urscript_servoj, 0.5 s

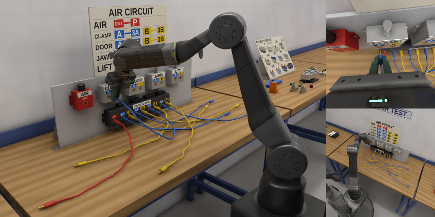R joints -32 35 64 -15 55 32, 676 250 185, 49 5 -87, 10 -100 0, 12. Torso joints 353. Base. Camera -362 846 555, 73 -59 -34, -64 -77 -1
servoj([-0.5541, 0.6059, 1.1144, -0.2695, 0.9632, 0.5607])
rq_move(228)
set_torso([0.353])
set_base([0.000, 0.000, 0.0000])

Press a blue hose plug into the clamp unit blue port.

servoj([-0.5471, 0.6318, 1.0711, -0.2600, 0.9880, 0.5438])
rq_move(255)
set_base([0.000, 0.000, -0.0002])
